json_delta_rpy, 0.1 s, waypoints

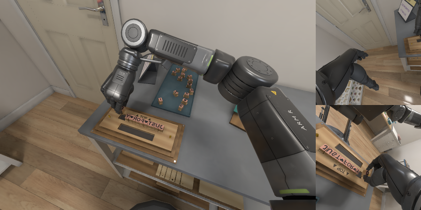R 486 35 77, 11 17 -98, -86 51 -1, 6, tips 15 32 124, 16 62 125, 7 45 63, -10 43 56, -22 41 51. L 386 334 276, 0 0 -100, -100 0 0, 96, tips 15 12 123, 21 -106 124, 4 -106 125, -13 -107 122, -28 -104 102. Base. Head -12 35. Camera 199 -16 406, 64 -17 -75, -20 -98 5

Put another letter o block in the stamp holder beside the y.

{"right": {"position": {"x": 0.0, "y": 0.1, "z": -21.5}, "rotation": {"roll": 0.1, "pitch": 0.0, "yaw": -0.1}, "grip": 0.00, "thumb": {"thumb_x": 1.0, "thumb_y": 12.1, "thumb_z": -3.6}, "index": {"index_x": 1.6, "index_y": -12.4, "index_z": -3.9}, "middle": {"middle_x": 0.0, "middle_y": 0.0, "middle_z": -0.1}, "ring": {"ring_x": -0.3, "ring_y": -0.5, "ring_z": 0.1}, "little": {"little_x": 0.6, "little_y": -0.5, "little_z": 0.4}}, "left": {"position": {"x": -0.4, "y": 0.2, "z": 0.3}, "rotation": {"roll": 0.1, "pitch": -0.1, "yaw": 0.0}}, "base": {"forward": 0.5, "left": 0.2, "turn_left": 0.0}, "head": {"pan": 0.1, "tilt": -0.1}}
